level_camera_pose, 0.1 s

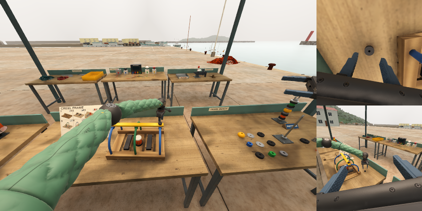R 608 179 477, -81 7 58, 54 -26 80, 110. L 23 685 832, 0 100 0, -42 0 -91, 52. Base. Head -4 31. Camera 757, 0 52 85, 100 1 0
R652545369419507558554474580110 L506671458500600500458500409052 B500500500 E500500

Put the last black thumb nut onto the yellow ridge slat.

E501500
